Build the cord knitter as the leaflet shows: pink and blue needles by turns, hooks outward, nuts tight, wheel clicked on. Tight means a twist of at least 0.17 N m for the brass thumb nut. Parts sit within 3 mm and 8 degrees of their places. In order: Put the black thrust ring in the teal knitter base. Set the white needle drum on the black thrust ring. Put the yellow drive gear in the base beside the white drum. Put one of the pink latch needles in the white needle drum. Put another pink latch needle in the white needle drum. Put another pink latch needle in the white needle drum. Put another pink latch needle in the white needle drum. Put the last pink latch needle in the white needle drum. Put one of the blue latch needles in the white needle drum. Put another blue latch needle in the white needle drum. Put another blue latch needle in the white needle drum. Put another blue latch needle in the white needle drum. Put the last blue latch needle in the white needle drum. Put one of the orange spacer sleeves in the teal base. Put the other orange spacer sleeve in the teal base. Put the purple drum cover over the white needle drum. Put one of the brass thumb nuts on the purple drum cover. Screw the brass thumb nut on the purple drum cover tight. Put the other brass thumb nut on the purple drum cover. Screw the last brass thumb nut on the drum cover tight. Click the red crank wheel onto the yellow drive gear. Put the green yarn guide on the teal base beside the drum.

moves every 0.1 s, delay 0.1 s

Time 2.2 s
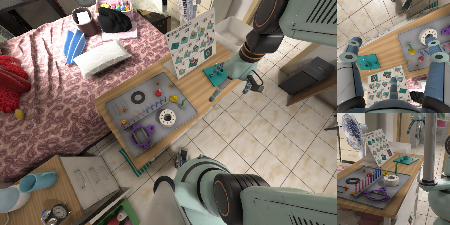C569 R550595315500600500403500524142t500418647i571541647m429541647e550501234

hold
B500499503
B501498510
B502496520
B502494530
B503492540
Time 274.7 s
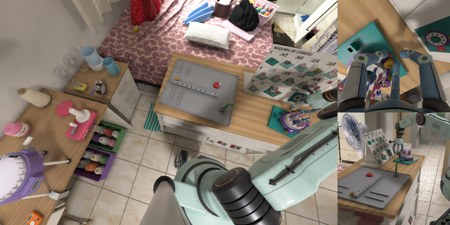C569 R693660321502600504600498501029t500475646i521512646m489515644e621571274

R505502489m477497505
R508502503m482495502
R509500517m501498499
R505501515m509500498
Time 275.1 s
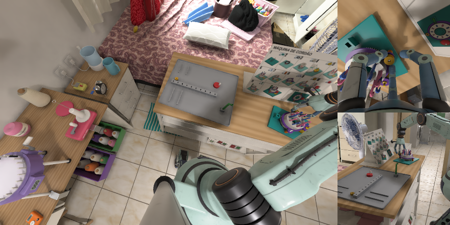C569 R695660319501600504600499501039t500475646i521512646m468512649e622573274

Rm510501498
Rm507500499
hold
R500500499
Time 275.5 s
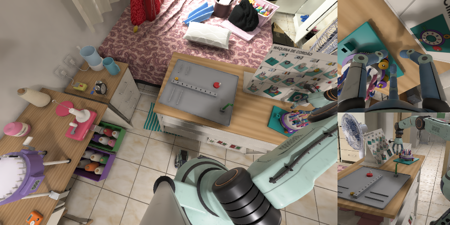C569 R696660323501600504600499500034t500475646i521512646m477512647e623580275

R500500491
R499500483
R495498483498500501500
R492497488496499502500m499501500
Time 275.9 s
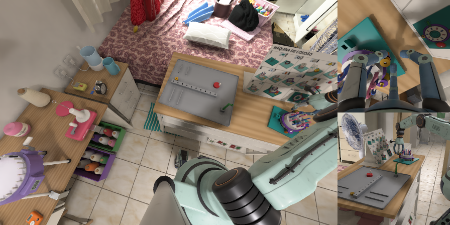C569 R696660319501600504600499500033t500475646i521512646m479512647e623575273

R494498493497491501500
R497499496499484500500t500505500i497498501m505498500
R498500498500487500500m505498500
Rt500505500i496498500m505497500
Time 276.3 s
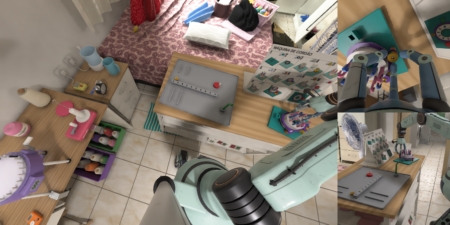C569 R693660315500600500599500513032t500476647i521512646m479512647e622570273

Rt500505500i495497500m505497500
Rt500499500i495497500m505497500
Rt500499500i498499500m505497500
R501501500t500508497i492495496m508495496
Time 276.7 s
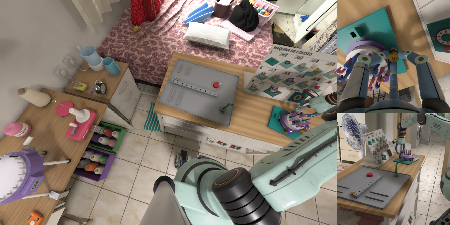C569 R693659315500600500599500517022t500480647i517510648m485509647e622570273

Rt500520491i478488486m521488486
Rt500530483i467481474m532482473
Ri468481474
Rt500529482i468480473m532482473
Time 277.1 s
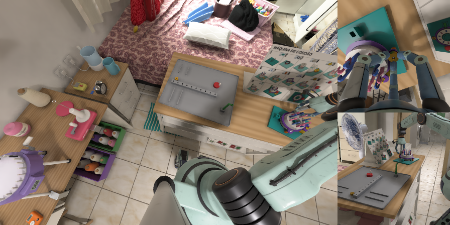C569 R693660315500600500599500517018t500481646i515509646m487507646e622570273

Rt500530481i466479471m533482472
hold
Rt500529482i467479471
hold
R500500500500504500500
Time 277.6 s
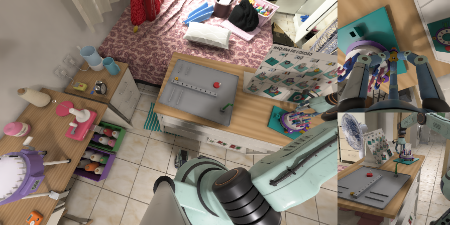C569 R693660315500600500599500517018t500482646i515509646m487507646e622570273

R500500500500508500500
R501499500500509500500t500527484i469479475m530483476
R501499500500509500500t500522488i475483482m524486483
R500500500500509500500t500524486i472483479m527484479
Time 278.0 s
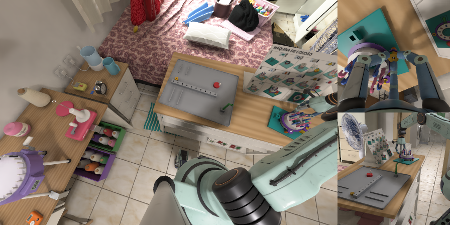C569 R693660315499600500600501506018t500482646i515508646m488508646e622570273

R500500500500509500500t500527484i468482475m529482476
R500500500500509500500t500526485i469483476m528482477
R501499501500509500500t500521489i473486483m522484484
R501499501499510500500t500523487i471486480m522483482
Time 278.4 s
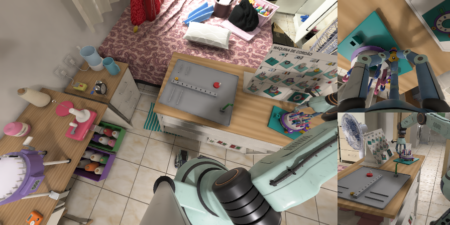C569 R693660315499600500600501493018t500482646i517506646m489509646e622570273

R501500501500510500500t500526485i468486477m525480479
R501500501500509499500t500528483i465485473m528478475
R501499500500509499500t500530481i463484471m529477473
Ri463485471
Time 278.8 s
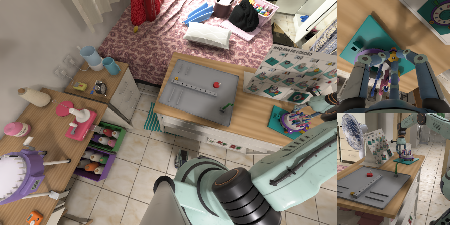C569 R693660315500600500598500479018t500482646i517505646m489510645e622571273

R501499501500502500500t500529482m528476474
hold
hold
R501499501500497500500t501529482i462486472m527475474
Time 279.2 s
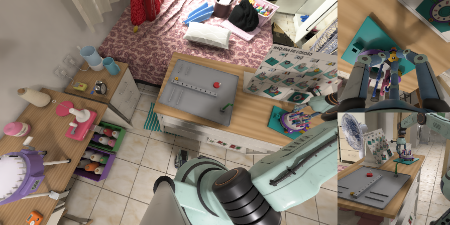C569 R693660315499600500597501476018t500482646i517505646m489510645e622570273

R501499501500493500500t501523487i470489480m523483481
R501498501500493500500t500508496i489496495m508493495
R502497502500493500500t500499500i501500500m500501500
R502498502500487499500t500497500i503501500m498502500
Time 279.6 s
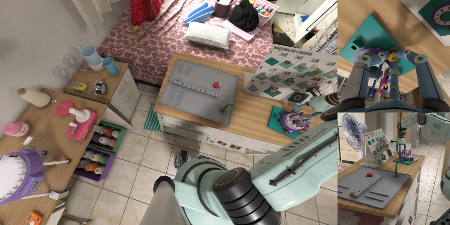C569 R693660315499600500599501484019t500481646i517506646m488510646e622571273

R501498502501481499500t500500499i501500500m501501500
R499500500501479500500t500500499i502501500m500501499
R499502498500481500500i495501500m498498500
R500502499500489500500t500499500
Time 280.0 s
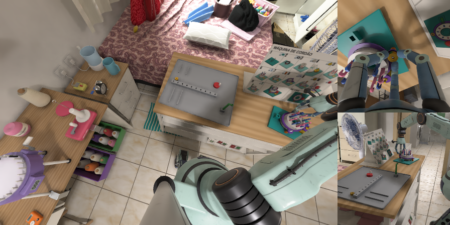C569 R693659315500600500599500511024t500478646i519507646m487511646e622570273

Ri498502500
Rt500511496i486494492m513491493
Rt500520491i476487484m524485485
Rt500517492i478488486m521487486
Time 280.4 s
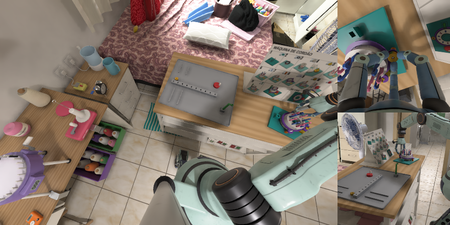C569 R693660315500600500599500517020t500480646i515508646m487509645e622571273

Rt500519490i476486484m522486484
R499500500500504500500
R499500500500508500500
R500499500500509500500m521485485
R500499500500509500500t500521488i473484480m523482481
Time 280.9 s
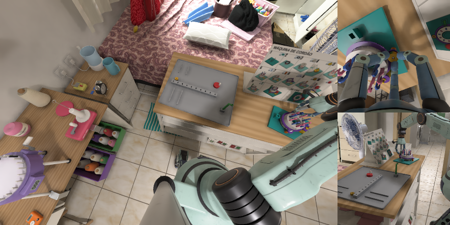C569 R693660315500600500599500511018t500480645i515508645m489509645e622570273

R500499499500509500500t500519491i476487484m520484485
R500499499500509500500
R500499500499510500500m519483485
R499500500499510500500t500522488i472487480m522480481
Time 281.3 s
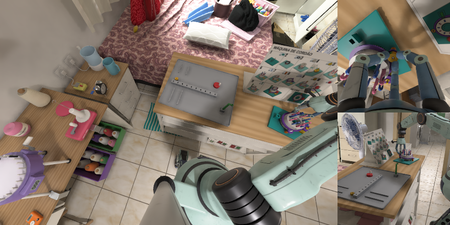C569 R693660315500600500600500498018t500480645i515506645m490510645e622570273

R499500500500509500500t500524486i469486477m524478478
R500499500500509500500t500527484i466485474m526476475
R500499500500510500500m525475475
R500499500500509500500i465487474
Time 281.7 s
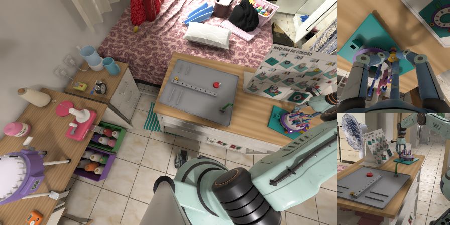C569 R693660315499600500599501484018t500481645i516505645m491511644e622571273

R500499500500505500500m523474477
R500500500500502500500
Rt500525485i470486476m526479475
hold
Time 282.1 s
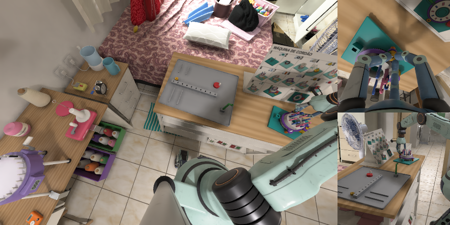C569 R693659315500600500597500476010t500485643i511504644m492509644e622571273

hold
R499504500500497500500
R499504500500493500500t500520488
R499503500500492500500t500514492i479490485m519485484
